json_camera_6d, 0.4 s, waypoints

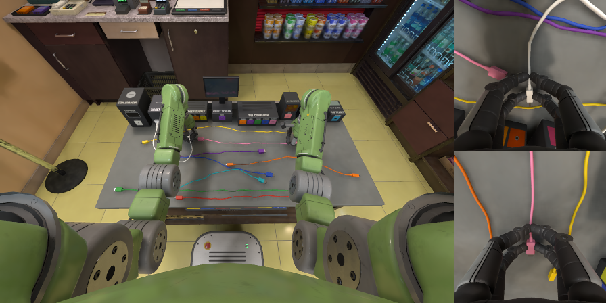R 313 -43 789, 1 53 85, 2 -85 53, 0, tips 18 -4 147, 18 6 147, -18 13 146, -18 -12 146. L -190 -70 807, 0 52 85, -95 26 -17, 0, tips 18 5 147, 18 -10 147, -18 -11 146, -18 10 145. Base. Head 0 58. Camera 664, 0 -53 -85
{"right": {"position": [0.313, -0.043, 0.789], "rotation": [-1.000, -0.010, 0.021, 0.019, -0.848, 0.530], "gripper": 0.000, "thumb": [0.018, -0.004, 0.147], "index": [0.018, 0.006, 0.147], "middle": [-0.018, 0.013, 0.146], "ring": [-0.018, -0.012, 0.146]}, "left": {"position": [-0.190, -0.070, 0.807], "rotation": [0.312, 0.812, -0.493, -0.950, 0.264, -0.166], "gripper": 0.000, "thumb": [0.018, 0.005, 0.147], "index": [0.018, -0.010, 0.147], "middle": [-0.018, -0.011, 0.146], "ring": [-0.018, 0.010, 0.145]}, "base": [0.000, 0.000, 0.000], "head": [0.000, 1.012]}

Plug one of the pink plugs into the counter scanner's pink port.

{"right": {"position": [0.312, -0.070, 0.771], "rotation": [-0.969, 0.214, -0.121, -0.246, -0.823, 0.513], "gripper": 0.000, "thumb": [0.018, 0.028, 0.124], "index": [0.018, -0.037, 0.112], "middle": [-0.018, -0.028, 0.117], "ring": [-0.018, 0.029, 0.117]}, "left": {"position": [-0.220, -0.089, 0.776], "rotation": [0.279, 0.821, -0.498, -0.960, 0.236, -0.149], "gripper": 0.000, "thumb": [0.018, -0.028, 0.124], "index": [0.018, 0.035, 0.113], "middle": [-0.018, 0.029, 0.116], "ring": [-0.018, -0.030, 0.116]}, "base": [0.000, 0.000, 0.000], "head": [-0.003, 1.011]}
